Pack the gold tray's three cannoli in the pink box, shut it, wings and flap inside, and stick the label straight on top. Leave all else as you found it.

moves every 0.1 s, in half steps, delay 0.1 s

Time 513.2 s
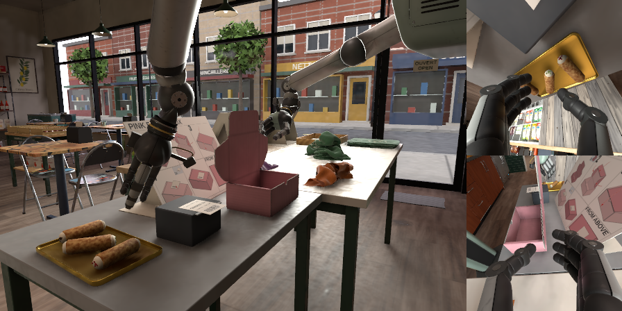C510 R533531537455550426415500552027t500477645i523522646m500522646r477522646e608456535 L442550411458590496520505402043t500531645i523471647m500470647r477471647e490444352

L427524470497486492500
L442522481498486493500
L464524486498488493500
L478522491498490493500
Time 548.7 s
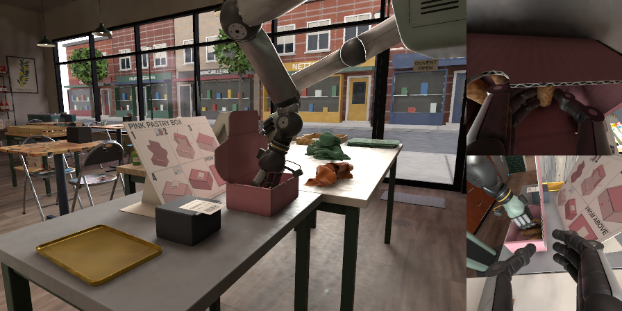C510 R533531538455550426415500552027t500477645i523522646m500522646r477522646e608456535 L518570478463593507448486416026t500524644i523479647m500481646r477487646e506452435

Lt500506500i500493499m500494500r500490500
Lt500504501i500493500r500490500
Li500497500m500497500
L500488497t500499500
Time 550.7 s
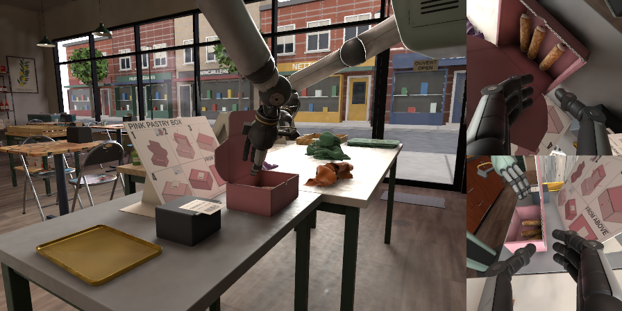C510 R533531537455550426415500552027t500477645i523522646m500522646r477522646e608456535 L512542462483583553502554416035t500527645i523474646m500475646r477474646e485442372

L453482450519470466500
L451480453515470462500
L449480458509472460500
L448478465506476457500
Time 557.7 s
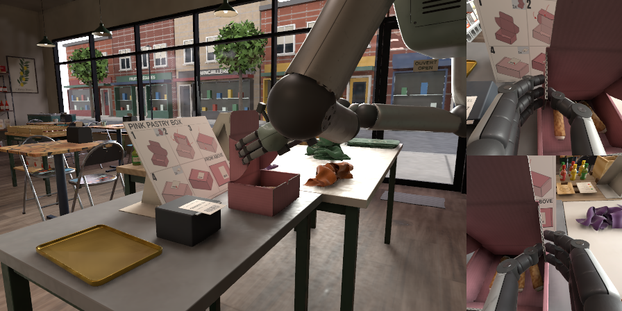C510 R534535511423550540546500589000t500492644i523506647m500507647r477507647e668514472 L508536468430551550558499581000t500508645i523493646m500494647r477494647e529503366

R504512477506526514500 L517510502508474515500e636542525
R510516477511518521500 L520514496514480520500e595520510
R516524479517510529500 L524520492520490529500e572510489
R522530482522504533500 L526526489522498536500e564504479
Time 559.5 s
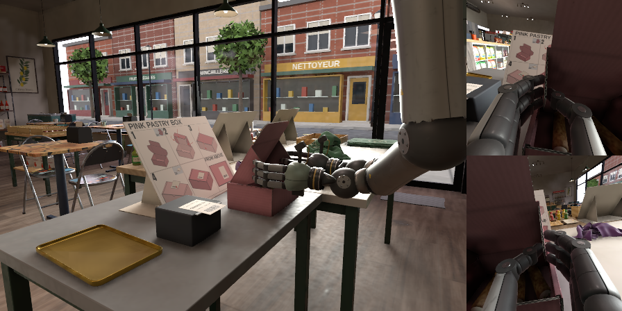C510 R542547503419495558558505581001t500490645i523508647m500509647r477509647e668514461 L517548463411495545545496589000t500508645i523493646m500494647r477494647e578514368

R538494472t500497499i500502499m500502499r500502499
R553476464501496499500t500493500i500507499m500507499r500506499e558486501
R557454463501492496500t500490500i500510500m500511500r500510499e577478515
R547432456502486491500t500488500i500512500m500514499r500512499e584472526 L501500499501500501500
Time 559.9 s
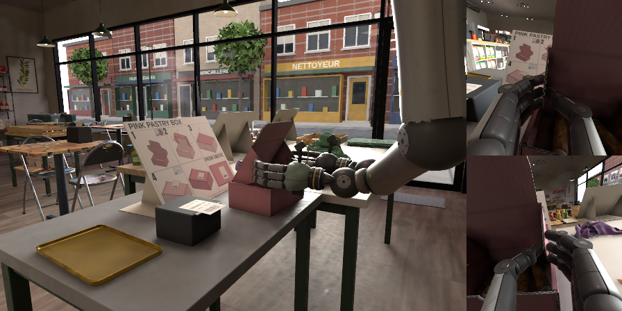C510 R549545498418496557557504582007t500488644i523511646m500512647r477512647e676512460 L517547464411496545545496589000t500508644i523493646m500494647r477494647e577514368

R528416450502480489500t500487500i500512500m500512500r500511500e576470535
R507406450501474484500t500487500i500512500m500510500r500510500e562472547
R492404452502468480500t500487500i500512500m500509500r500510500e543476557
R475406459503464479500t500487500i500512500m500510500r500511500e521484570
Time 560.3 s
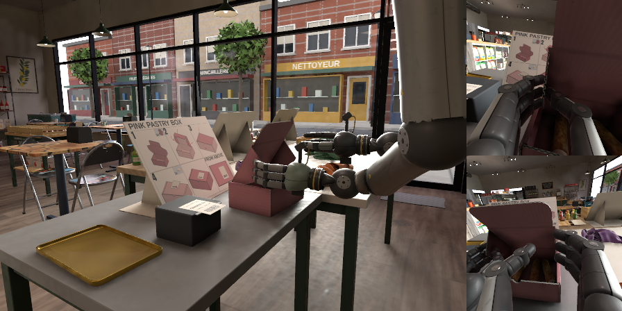C510 R556528488411504545545499590034t500474645i523524646m500526646r477525646e693506467 L517547464411495545545496589000t500508644i523493646m500494647r477494647e577514369

R463410467503460476500i500509500m500509500r500509500
R455422476503456473500
R450436484501456474500
R450454493503460476500
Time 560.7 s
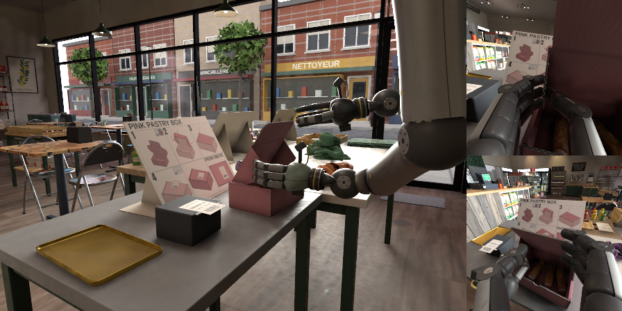C510 R549510480404521517515492598056t500463645i523536646m500536646r477535646e692504484 L518547464411495545545496589000t500508644i523493646m500494647r477494647e577514369

R452466500503462476500
R451476504500462476500 Lt500479489i500511495m500515493
R450488511500464476500
R450494514501462474500
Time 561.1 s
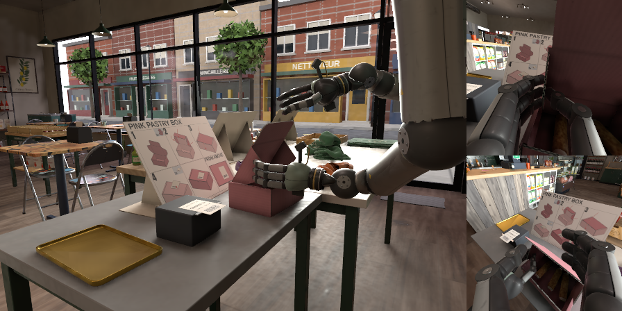C510 R538502478408537489484489598058t500462644i523537646m500537646r477536646e675498512 L518547464411495545545496589000t500508644i523493646m500494647r477494647e578514368

R446502516501458472500
R446510516501458469500
R446516516501456469500
R448520513500456470500
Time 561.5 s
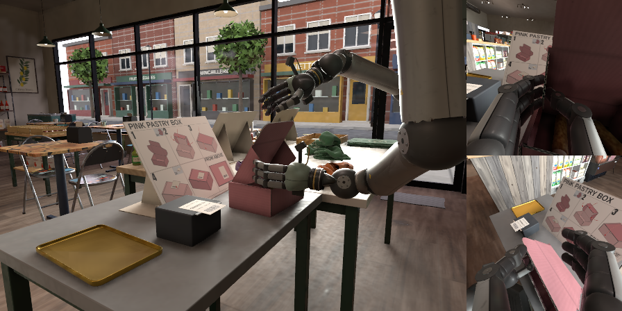C510 R527503481424555466455493589058t500462644i523537646m500537646r477537646e649487530 L518547464411495545545496589000t500508644i523493646m500494647r477494647e578514368

R452526511500456470500
R458530508501458472500
R463528505503460473500e379422497
R472524499503464476500e391412493
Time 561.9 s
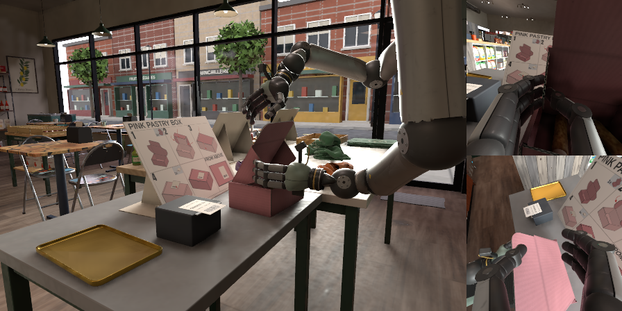C510 R517510483452569445428505569058t500462644i523537646m500537646r477537646e623474533 L518547464411495545545496589000t500508644i523493646m500494647r477494647e578514368

R477518498502472480500e407418487
R491512495504480487500e437440487
R519512485505490497500e495472509
R541514475506498505500e538506523
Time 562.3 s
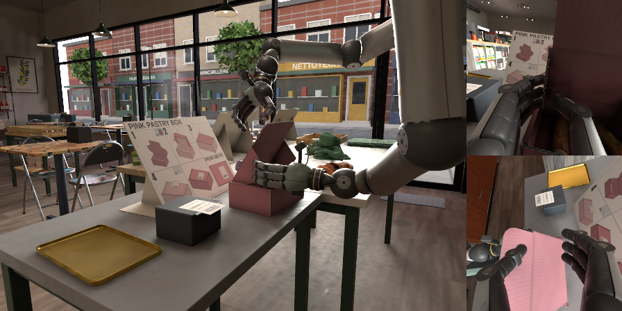C510 R513514483476575438416516552058t500462644i523537646m500537646r477537646e603458531 L517548463411495545545496589000t500508645i523493646m500494647r477494647e578514368

R545518476505500510500
R536522481505500510500
R527532484505500507500
R520538486505500507500t500498501
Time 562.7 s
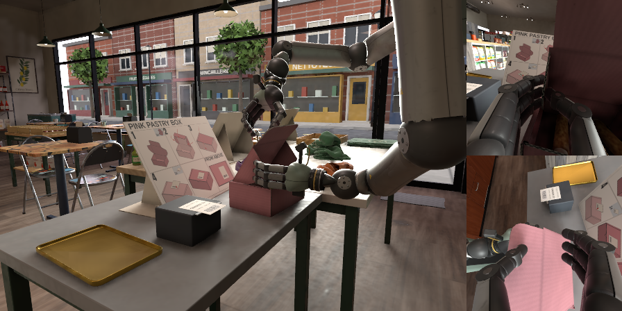C510 R521518479472576441415509552057t500463644i523537646m500537646r477537646e612461535 L518548464411495545545496589000t500508644i523494646m500494647r477494647e578514368

R512540489505500507500t500497501
R508542494505500507500
R501540499t500497501
R496536502
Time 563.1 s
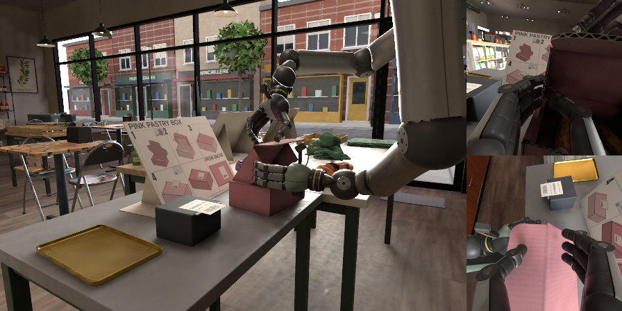C510 R523526477469576443414504552058t500462645i523537646m500537646r477537646e617466535 L518548464411495545545496589000t500508644i523494646m500494647r477493647e578514369

R493532505
R493526505 Lt500480489i500510495r500516492
R496516502
hold
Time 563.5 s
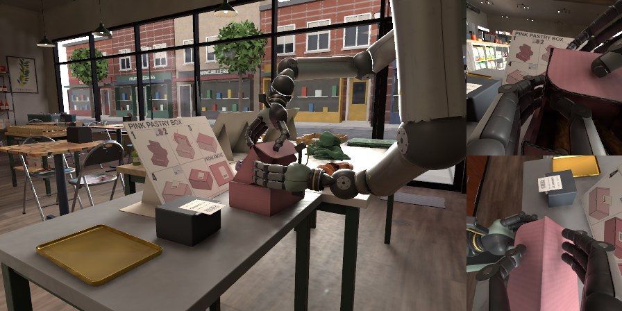C510 R522532478469576443414504551059t500460645i523537646m500537646r477537646e616468533 L517548464411495545545496589000t500508644i523494646m500494647r477493647e578514369

hold
R503504500504506504500t500499500i500499500 Lt500482491i500509496m500513494r500515493
R506506500506512508500i500496500m500496500r500497500 L504498498t500491496i500504498m500506497r500507497e511500497
R507506498506514508500t500506499i500497500m500497500 L505496497t500501500i500499500m500499500r500499500e517500496
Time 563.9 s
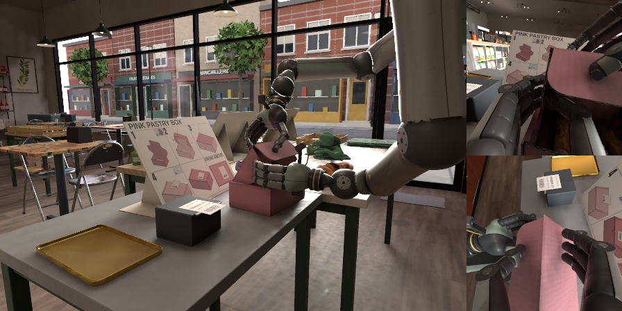C510 R521533478467576445415502553060t500460645i523537646m500537646r477537646e617469534 L517548464411495545545496589000t500508644i523494646m500494647r477493647e578514369

R506504500505514507500 L511496494e519498493
L529498486t500501500e538492488
R500502500503504503500 L550500475i500500499m500500499r500500499e550488480
L566502465t500502499i500499499m500499499r500499499
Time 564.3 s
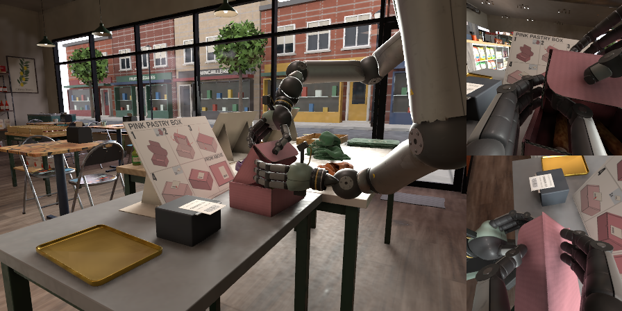C510 R522533478460576449420497560055t500462644i523534647m500535646r477534646e622472534 L520547462411495545545496589001t500510645i523492647m500491648r477491648e583513367

L570500463t500505500i500495500m500494499r500494500e550484475
L561500468t500509500i500491501m500491499r500490500e553480480
L545502476t500511501i500489501m500490500r500490500
Rt500506500i500497500m500498500r500497500 L526500486t500508500
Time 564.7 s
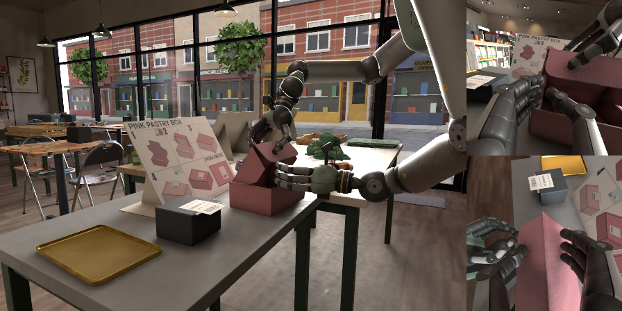C510 R522533478459577450420496560054t500463644i523534647m500535646r477535646e623472535 L534547455411495545545496589010t500514645i523488646m500487646r477487647e595509361

R499502501500500500500
Rt500505500m500498500
Rm500498500r500496500
Rt500505500i500499500m500498500r500495500
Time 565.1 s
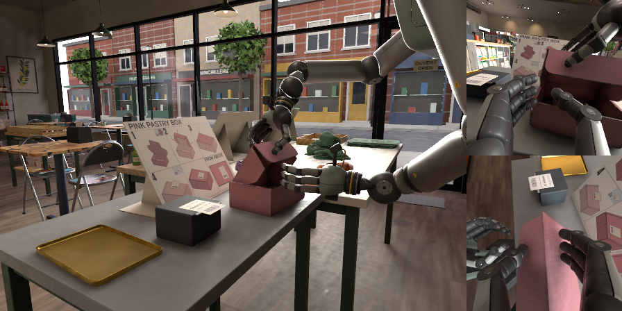C510 R522533478459576450420497560052t500464645i523532647m500533646r477534646e623472534 L537547454411495545545496589024t500521645i523480647m500480647r477480647e597508361

hold
L500502497
Rr500496500
Rt500505499
Rt500503500r500497500 L500500497
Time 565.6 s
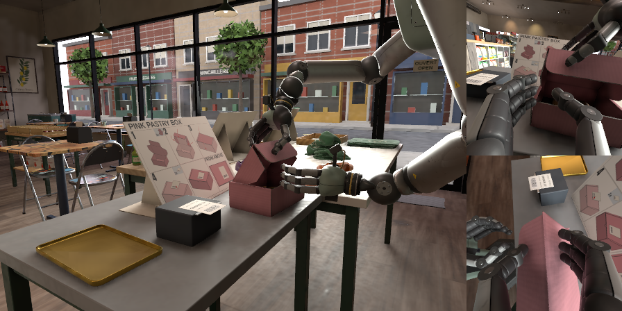C510 R522533478459576450420496560050t500464645i523531647m500531646r477534647e623472535 L537548454411495545545496589024t500522645i523480647m500480647r477480647e597508361

Ri500501500m500501500r500498500
Rt500502500
R501502499503500503500t500506499i500499500m500499500r500496499 L498498496494502500500
R508504494508500509500m500499500 L497498492483504501500
R511510491512500516500 L489500482472506502500
R512514492517500523500t500504499r500495499 L481500470462508504500
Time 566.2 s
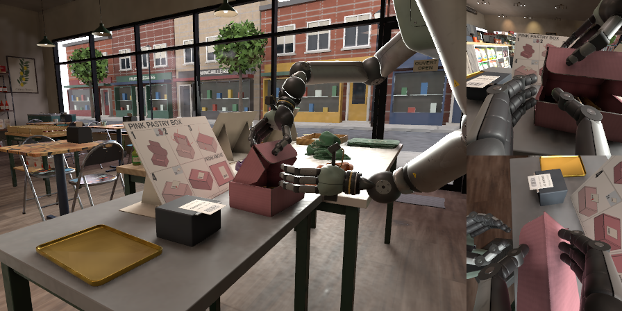C510 R523534478456576453420491560048t500466645i523531647m500531646r477535647e625473535 L536548453412499547547504588024t500522645i523480647m500480647r477480647e595508358

R514518491523500531500t500504500i500498500m500498500r500493500e551522503 L475500459454510507500
R516526488528500535500 L470502452451512507500
R519532488528500535500t500503500r500495500 L466504448449512509500
R520532486525502533500 L463504445451512510500
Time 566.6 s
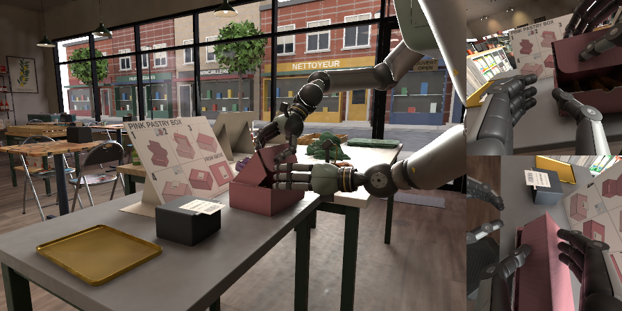C510 R526538475439571465425463555044t500468645i523529647m500530646r477531647e635478535 L530549443416513552553535577024t500522645i523480647m500480647r477480647e585505344

R519532488522502530500r500497499 L461504444450512511500
R515534489521500527500t500504500i500497500m500497500r500494499 L461504444451512513500
R515536489523500528500 L458506441451512516500e441468455
R514536491522502530500 L457508443454512518500
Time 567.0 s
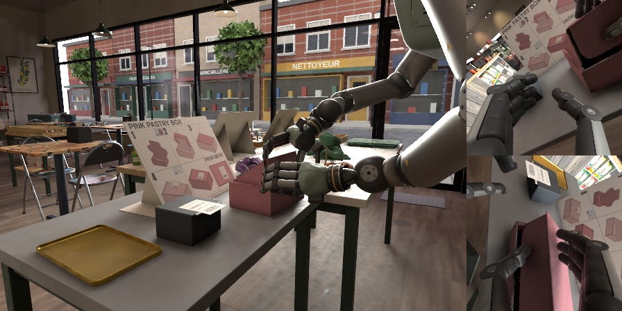C510 R529544473425561475436440547041t500469645i523528647m500528646r477531647e647485531 L522551431419525553555565552024t500522645i523480647m500480647r477480647e574499330

R510528495515502522500t500504500i500498500m500498500r500493499 L456508444456512520500
R507514498509502511500 L456508444456510522500
R501504501r500492499 L455508452456510525500
Rt500504499m500498500 L454510459458510527500
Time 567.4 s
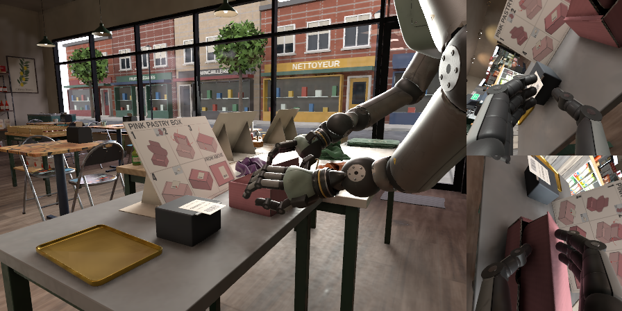C510 R531548472417553481444428541039t500471645i523525647m500527646r477531647e653491526 L512553419419530550546586521024t500522645i523480647m500480647r477480647e562492323

Rt500505499i500499500r500491499 L457512467462508525500
Rr500493499 L465512482467506522500
L473508494474506517500
L480506501481504512500
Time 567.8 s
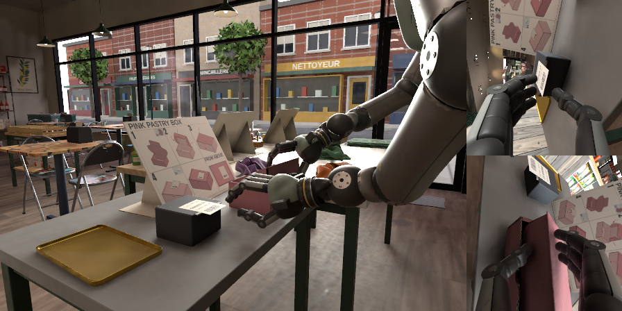C510 R531548472417553481445428541038t500471645i523524646m500526647r477530647e653491526 L503555413417530547530595493024t500522645i523480647m500480647r477480647e557490321

Rt500504499r500494499 L489504501488502508500
Rt500503500m500499500
Ri500501500r500495499 L500498500
Rt500502500m500501500
hold
R501502501t500501499i500501500
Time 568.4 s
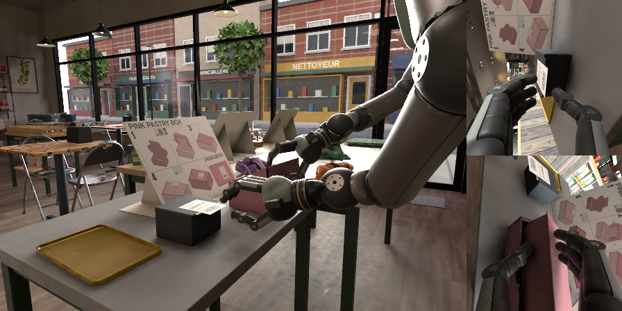C510 R531548472417553482445428541038t500471645i523525646m500527647r477530647e653491526 L500556414416529546526596486024t500522645i523480647m500480647r477480647e556490323

Rr500495499
L504498501
Rt500504500i500499500m500498500r500493499
Rt500505499r500492498
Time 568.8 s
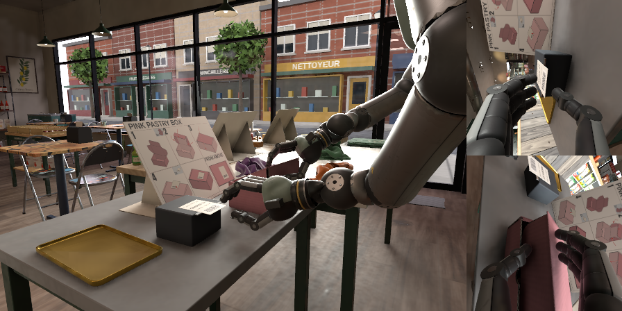C510 R531548472417553481445428541039t500470645i523526647m500527647r477530647e653491526 L500556414416529546526596486024t500522645i523480647m500480647r477480647e556491323

Rm500498499
Rm500498499r500491498
R501502501499500499500t500503499r500495499 L500498500
R504500498491502486500t500501500m500500501r500498500e488488511 L496502502502500504500
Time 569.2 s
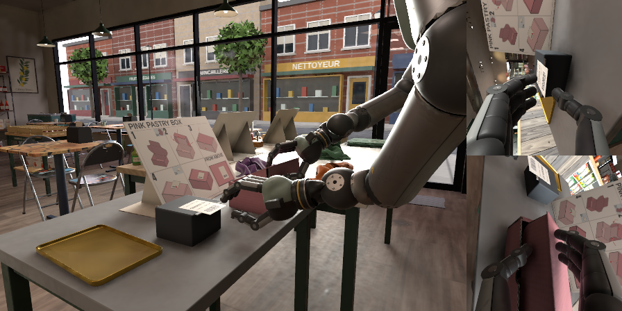C510 R531548472417553481445428541038t500471645i523525646m500526646r477530647e653491526 L500556414416529546526596486024t500522645i523480647m500480647r477480647e556491323

R507500495480504474500t500499500i500501500r500501500 L490508505503500505500
R508500494472504465500m500501500 L485512508505500507500
R509504492468500458500t500499500i500502500m500501500r500499500 L482512508503500508500e495518520
R511508494468500458500t500498500i500502500m500502500r500498500 L481510507503500508500
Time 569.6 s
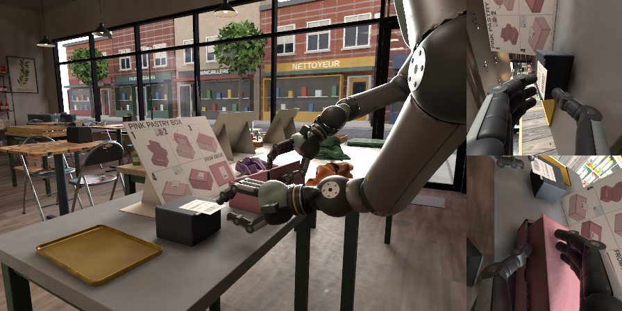C510 R532549471429565474433448552039t500470645i523525647m500527647r477535647e650488529 L498558415415524547521597488024t500522645i523480647m500480647r477480647e556493325

R510512495470500462500t500496500i500504500m500504500r500499500e450482511 L482508508
R508514497475500467500t500497500r500497499 L485504508501500501500
R507512495480500474500 L488502508
R505514497486500482500r500495499 L489500506
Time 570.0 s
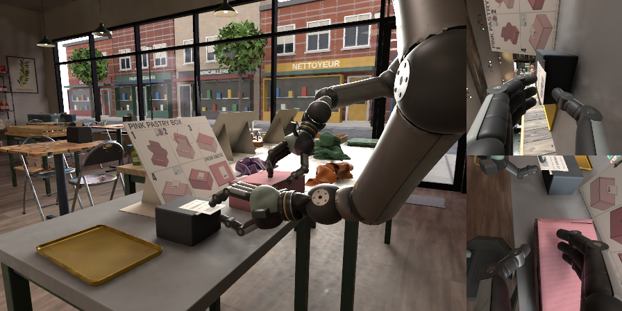C510 R534552470447575460423478560046t500467645i523529647m500530647r477538647e640484531 L493560417415521547518598490024t500522645i523480647m500480647r477480647e555495328

R504514498492500491500r500495499 L493500505
R504510498497500495500 L496500502
Rr500495500
Rr500494501
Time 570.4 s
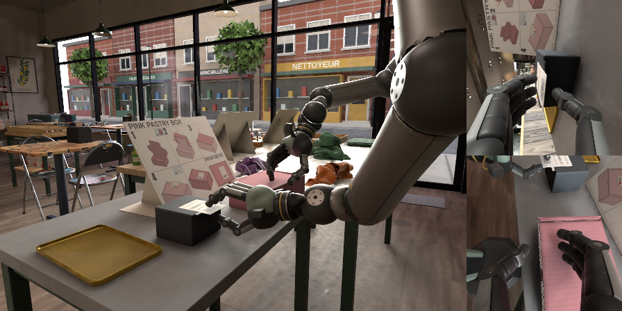C510 R534553469451576456422485561047t500467645i523529647m500531647r477538646e637484531 L492560418414521547518598490024t500522645i523480647m500480647r477480647e554496329

Rr500493501
Rr500492501 Lt500496501i500504500m500503501r500504500
Lt500490497m500507498
Lt500489497r500504500
Rr500492500 Lt500489496i500503500m500507498r500503500
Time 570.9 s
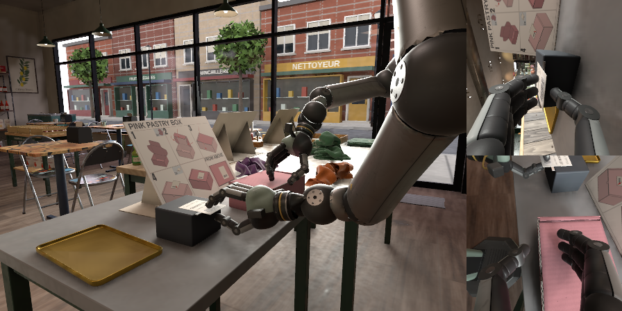C510 R534553469451576457422485561047t500467645i523529647m500531647r477537647e637484531 L491560418415521547518598490015t500517644i523483647m500484646r477483647e554496329

Lt500491497m500506498
Rr500491500 Lt500491497m500506498
Lt500492497m500506497
Lt500492497m500506497
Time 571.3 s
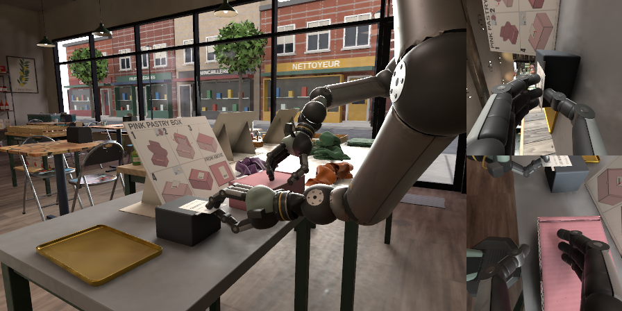C510 R534553469451576457422485561047t500467645i523529647m500531647r477536647e637484531 L491560418415521547519598490000t500507641i523485647m500490644r477485647e554496329

R505512497r500491500 Lt500492497
Rr500490500
Lm500507497
Lt500495498m500508497
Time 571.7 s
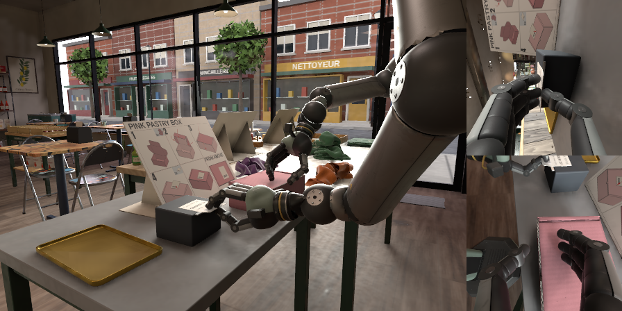C510 R534553469451576457422484561047t500467645i523529647m500531647r477536647e637484531 L491560418414521547518598490000t500503640i523485647m500489644r477485647e554496329

hold
R505510497 L503496500
R505498497r500490500 L510486495
R507484498497498497500 L515474492
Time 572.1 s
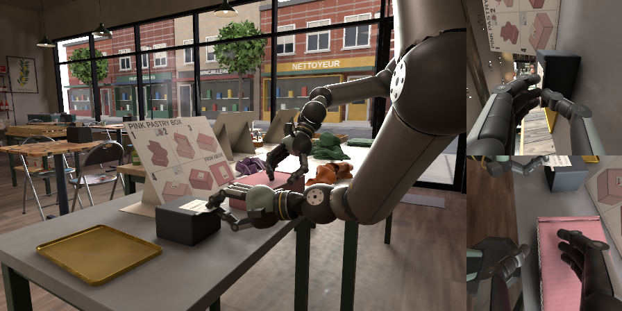C510 R534552470451576457422485561047t500467645i523529647m500531647r477535647e637484531 L492559418414521547518598490000t500504641i523485647m500489644r477485647e554496329

R502468507 L515456492497498495500
R498458523i500502500m500501500r500501500 L507436498492498488500
R494466546r500505500 L500430506491502484500
R491478564i500502500 L502432515491502484500
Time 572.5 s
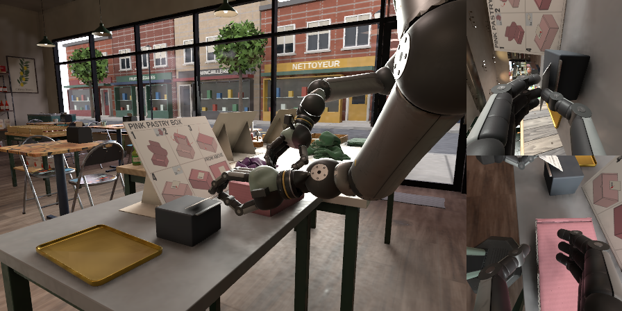C510 R534546473452576456422486560047t500467645i523530647m500531647r477528647e637481533 L493549417416529546525596486000t500503640i523485647m500490644r477485647e552490323

R490488571 L522446544492504488500e485496502
R490490574 L542462573495506490500
R494492573e498474517 L552476586495506493500
R493492574e497474516 L558484592495506493500
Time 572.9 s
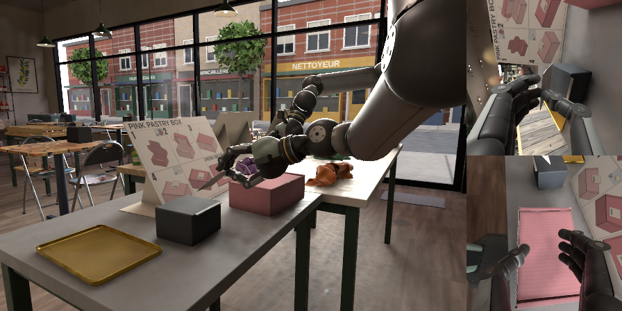C510 R531544489452576456422486561047t500467645i523531647m500532647r477532647e637476537 L499539428421539547534592480000t500503640i523485647m500490644r477485647e549489323

R493494571e492478512 L556490593495506493500
R491498567e491482508 L555494592495506493500
R491498561e489484506 L555494592495504493500
R493500553e488486505 L555494592495504493500
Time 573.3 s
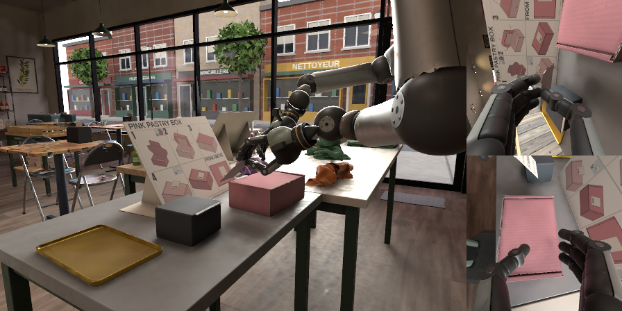C510 R529543504452576455422486560047t500467645i523531647m500532647r477532647e636471539 L511538449425545548538589475000t500503640i523485647m500490644r477485647e559503338

R495502544 L555496592495506493500
R496506537 L555496592495506493500
R497510524 L553496588495506493500
R498510514 L550496582495506493500
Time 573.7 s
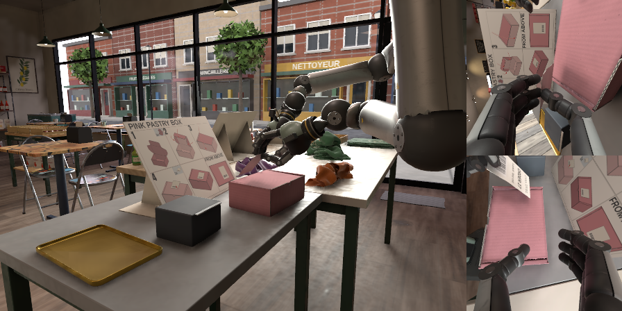C510 R527544514452576455422486560047t500467645i523531647m500532647r477532647e634469540 L523537470429551549541586470000t500503640i523485647m500490644r477485647e571512359

R500506506 L545496572498504493500e551508578
L537498560498504493500e550502564
L528498544497504495500
L519498530497504495500
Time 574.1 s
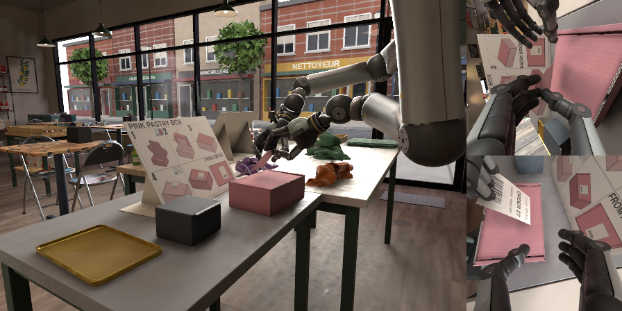C510 R527545515452576455422486560047t500467645i523531647m500532647r477532647e633469540 L532537485434556550544583466000t500503640i523485647m500490644r477485647e582514376

L508498515
hold
R500498497
hold
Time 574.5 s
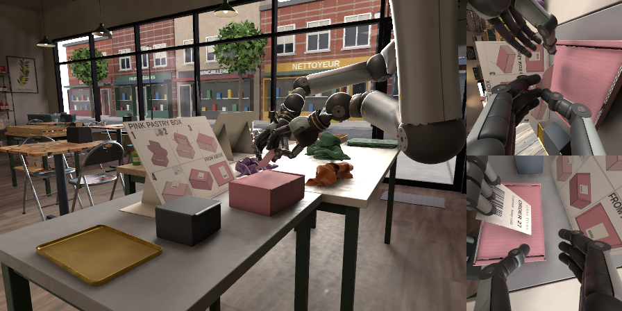C510 R527545515452576456422486560047t500467645i523531647m500532647r477532647e633469540 L533537489435557550545582465000t500503640i523485647m500490644r477485647e585514381

hold
hold
R499498499
R496498499 L500500494
hold
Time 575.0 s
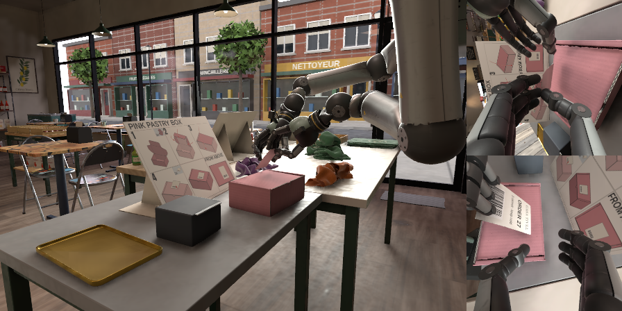C510 R527545516452576456422486560047t500467645i523531647m500532647r477532647e633469540 L533537489435557550545582465000t500503640i523485647m500490644r477485647e584514381

hold
hold
L504516496
R498500493 L508534491
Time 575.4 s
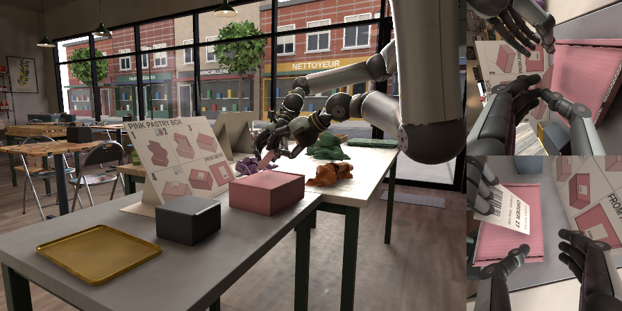C510 R527545516452576456422486560047t500467645i523531647m500532647r477532647e633469540 L533537488435557550545582465000t500503640i523485647m500490644r477485647e584514381

R487502478 L509542490500498500500
R474504463 L508540491
R468510452 L508534491
R466514448500498500500 L509528490
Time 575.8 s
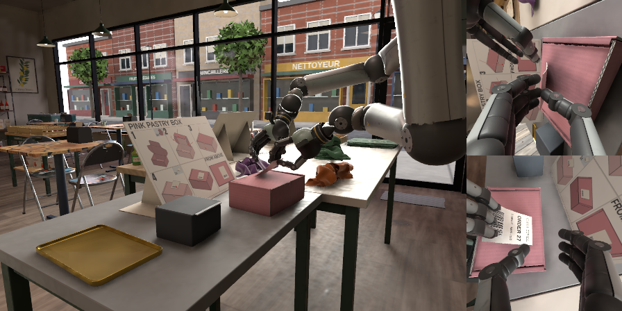C510 R523546511452576456422486560047t500467645i523531647m500532647r477532647e630470538 L535547487435557549546582465000t500503640i523485647m500490644r477485647e584514378

R471520455 L508516491
R480526466 L504504496
R490528481
R497522495
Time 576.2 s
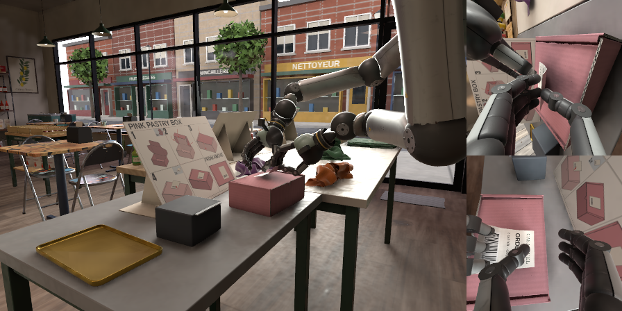C510 R518552502453576455421487560047t500467645i523531647m500532647r477532647e623474534 L536550486435557549546582465000t500503640i523485647m500490644r477485647e585514376

R501512499
hold
hold
Rt500499501
